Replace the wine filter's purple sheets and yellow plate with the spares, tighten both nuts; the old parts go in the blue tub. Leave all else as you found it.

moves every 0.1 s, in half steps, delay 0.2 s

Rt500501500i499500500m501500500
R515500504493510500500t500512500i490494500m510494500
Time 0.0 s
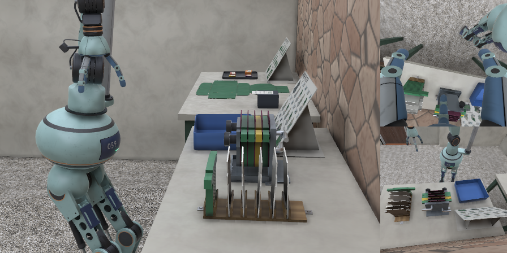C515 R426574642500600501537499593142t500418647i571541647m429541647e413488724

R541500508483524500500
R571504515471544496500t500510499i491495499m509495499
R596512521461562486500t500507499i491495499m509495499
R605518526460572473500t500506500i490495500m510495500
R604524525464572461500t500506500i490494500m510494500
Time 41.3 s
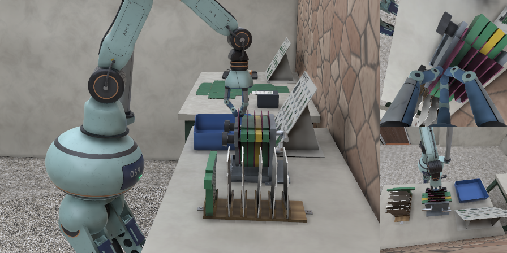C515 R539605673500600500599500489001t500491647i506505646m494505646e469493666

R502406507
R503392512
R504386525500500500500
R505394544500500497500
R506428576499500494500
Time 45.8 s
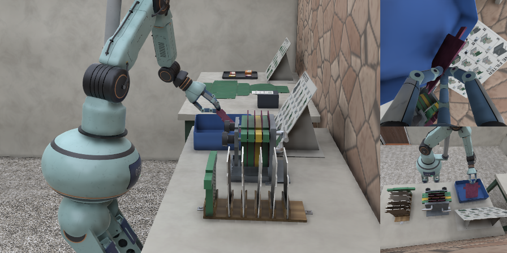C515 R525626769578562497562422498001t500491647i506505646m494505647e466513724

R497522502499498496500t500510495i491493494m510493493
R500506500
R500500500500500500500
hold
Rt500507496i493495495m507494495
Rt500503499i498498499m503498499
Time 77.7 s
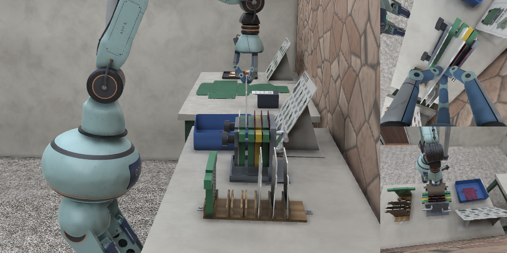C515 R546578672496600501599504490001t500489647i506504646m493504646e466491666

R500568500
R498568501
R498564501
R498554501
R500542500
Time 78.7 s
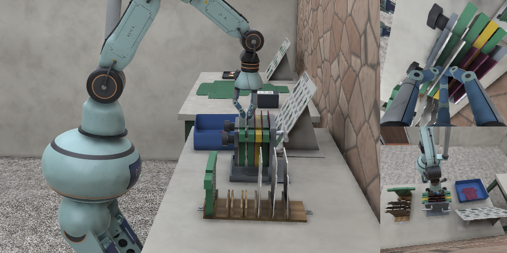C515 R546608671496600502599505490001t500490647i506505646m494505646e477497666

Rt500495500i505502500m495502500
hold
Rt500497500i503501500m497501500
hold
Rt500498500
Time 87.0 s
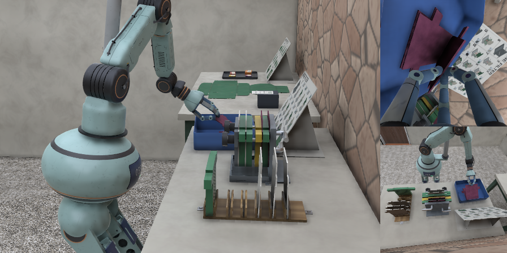C515 R525632770582557497557418498001t500490647i506505646m494505646e467520731

Rt500499500i501501500m499501500
Rt500497500i503502500m497502500
Rt500495499i504502499m496502499
Rt500495499i505502500m494502500
Ri505502500
Rt500499500i504501501
R498498501
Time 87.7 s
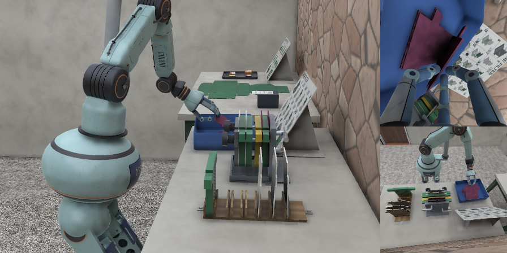C515 R525632769582557497557418498013t500483646i511507646m489507646e467520731

R484488502t500501500
R470476498
R469464486501500504500
R479456470502502509500t500501500
R507448444501504514500
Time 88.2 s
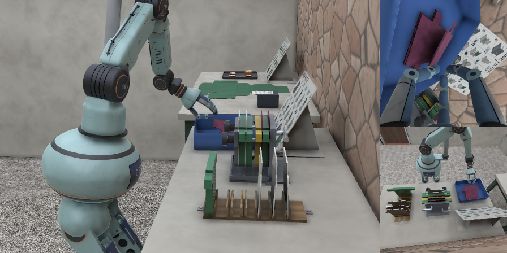C515 R521629769582558497558418498016t500483647i514508646m487508647e464518730

R531442420500504523500
R542438408501504524500
R544436407501506524500
R544436407500506526500
R544438407501504527500
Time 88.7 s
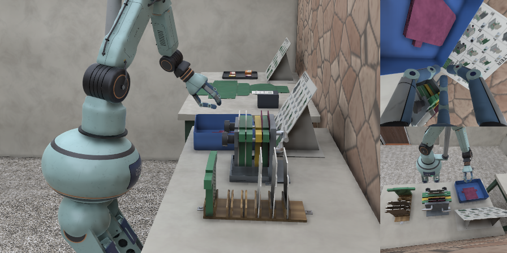C515 R526613750570571496571430495016t500484646i514508647m487508647e464501708

R543442403503504526500
R542448398501504527500
R540460392501504530500
R535474389502502532500
R531488384502502532500
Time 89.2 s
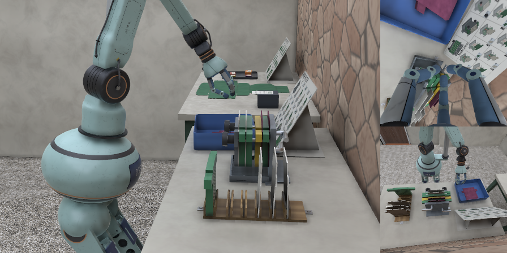C515 R537599722549587495587451491016t500484646i514508647m487508647e458490680

R527496382502500534500
R524502382502500534500
R524504385502500534500
R521504394502500532500
R518504410501500527500
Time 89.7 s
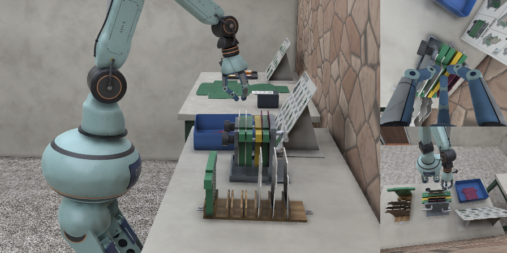C515 R544597691520598499597480489016t500484646i514508647m487508647e460489671

R513504432499500521500
R508504458498500514500
R504502482
hold
hold
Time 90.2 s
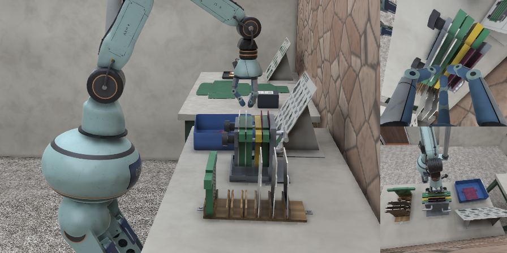C515 R547597672500600501599500488016t500484646i514508647m487508647e470493667

hold
R500500500t500499500m499501500
Rt500486504i513507504m487507504
Rt500455505i540523505m460523505
Rt500428492i561536495m434538492
Rt500428480i566538480m439535484
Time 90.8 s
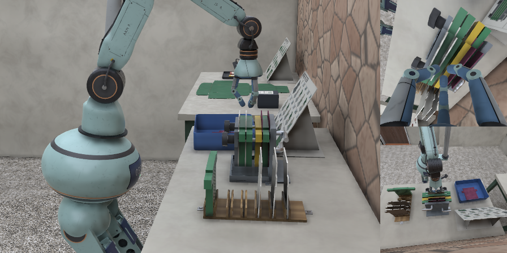C515 R547597672500600500599500488022t500481648i516509647m484509647e471493667

Rt500451476i547527476m453527476
Rt500476484i526515482
hold
hold
Rt500496496
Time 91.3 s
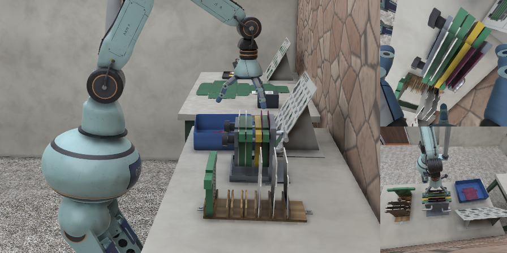C515 R547597672500600500599500488142t500401635i592553632m408553632e471493667

Rt500499498
Rt500502501i497499502m502499502
R497510500t500508506i492495506m508495506
R493524501t500503502i495497504m505497504
R490538500t500505505i496497503m505497503
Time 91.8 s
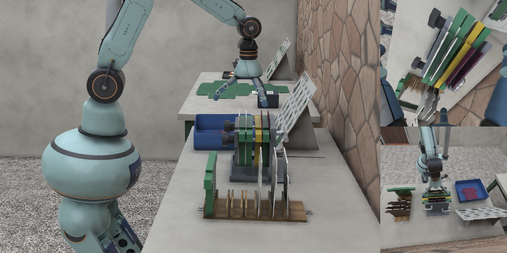C515 R547597672500600500599500488142t500393629i594555630m405555629e471493667

R488548501t500505504i496498502m504498502
R490546500
R493538501t500504503i497498502m504498503
R496530501i498499501
R498528501t500508504i491494506m510494506
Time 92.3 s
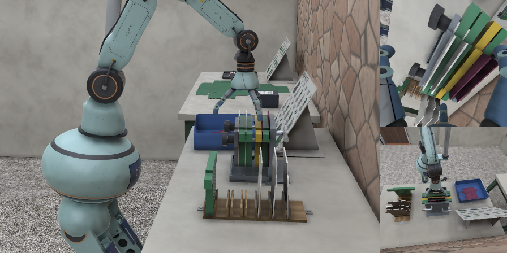C515 R544609672500600500599500488142t500402636i586550635m414550635e474495667

R500528500t500501500i498499501m502499501
R502524499t500501501i500500501m501499501
R502514499t500507506i493496506m506496506
R503504500t500509507
R504500499t500511507i489494508m510495507
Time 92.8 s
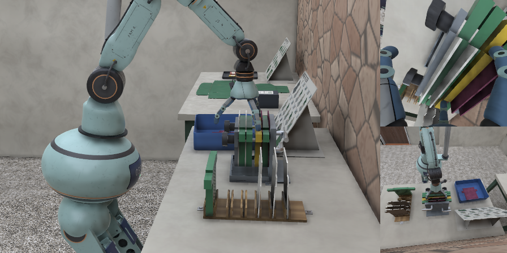C515 R544616672500600500599500488142t500405638i583548638m418547638e478497667

R504500499t500510504i487493507m514493506
R504502499t500509502i497499501m515493505
hold
Rm509497504
Rt500501500i497501501m506498504
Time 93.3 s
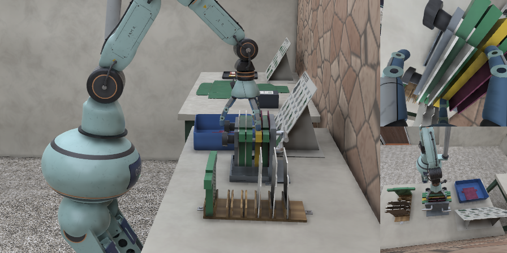C515 R545615672501600499599499489142t500422647i580543641m424542643e478497667

Rt500502500i498501501
Rm508496504
Rm510495503
hold
Rm509496503
Rm506497504
Rm506498504
hold
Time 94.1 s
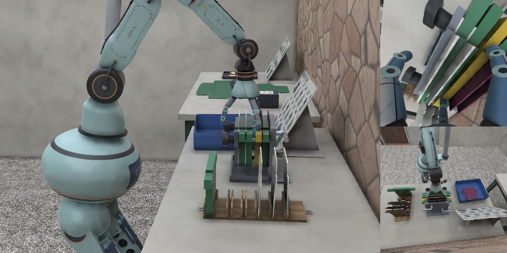C515 R545615672501600499599499489142t500425647i581544641m425542643e478497667

Rt500496500m510495503
Rt500497500i495499502m502500501
Rt500503502i489496505m508496504
Rt500512503i481492508m516492507
Rt500517503i475488509m524487508
Rt500513502m524488507
Ri476490508m524489507
